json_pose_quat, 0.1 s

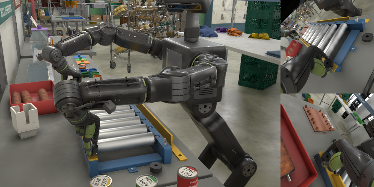R 525 -200 1022, -1 -2 -100, -79 -61 2, 18, tips 16 23 124, 17 68 126, 7 45 63, -10 42 56, -22 42 51. L 521 362 1023, 1 0 -100, 48 88 0, 18, tips 16 -24 124, 14 -70 125, 7 -45 63, -10 -43 56, -22 -42 50. Base. Camera 623 1147 1457, -29 -90 -32, -95 31 0
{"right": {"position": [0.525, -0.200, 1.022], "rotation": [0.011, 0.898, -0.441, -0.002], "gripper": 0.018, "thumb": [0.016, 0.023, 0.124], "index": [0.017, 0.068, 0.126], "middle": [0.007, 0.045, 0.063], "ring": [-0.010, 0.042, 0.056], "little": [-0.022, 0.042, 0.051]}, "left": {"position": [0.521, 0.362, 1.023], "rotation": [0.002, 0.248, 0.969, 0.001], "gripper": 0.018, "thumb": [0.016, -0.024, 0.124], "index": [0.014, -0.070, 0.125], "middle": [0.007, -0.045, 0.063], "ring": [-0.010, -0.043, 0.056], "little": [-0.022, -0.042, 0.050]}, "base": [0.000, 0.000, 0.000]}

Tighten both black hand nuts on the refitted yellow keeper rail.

{"right": {"position": [0.526, -0.196, 1.025], "rotation": [0.007, 0.888, -0.460, -0.003], "gripper": 0.003, "thumb": [0.021, 0.054, 0.114], "index": [0.021, 0.035, 0.111], "ring": [-0.011, 0.042, 0.056], "little": [-0.022, 0.042, 0.050]}, "left": {"position": [0.521, 0.362, 1.024], "rotation": [0.002, 0.249, 0.968, 0.001], "gripper": 0.003, "thumb": [0.016, -0.057, 0.112], "index": [0.020, -0.037, 0.112], "ring": [-0.010, -0.044, 0.056]}}
